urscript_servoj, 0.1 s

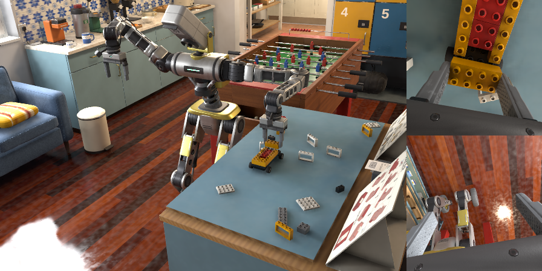R joints -19 134 39 103 -48 92 -144, 377 -272 1141, 0 0 -100, 0 -100 0, 110. L joints 101 108 -102 112 -94 90 4, 269 506 902, 0 0 -100, -2 -100 0, 62. Torso joints 375. Base. Camera 1738 1110 1743, -75 -49 -45, -53 85 -5
servoj([-0.3342, 2.3323, 0.6885, 1.7902, -0.8291, 1.6052, -2.5149]) # right
rq_move(0) # right
servoj([1.7710, 1.8773, -1.7803, 1.9627, -1.6359, 1.5781, 0.0737]) # left
rq_move(110) # left
set_torso([0.375])
set_base([0.000, 0.000, 0.0000])

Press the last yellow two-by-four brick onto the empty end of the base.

servoj([1.7545, 1.8726, -1.8028, 1.9588, -1.6452, 1.5382, 0.0763]) # left
rq_move(133) # left
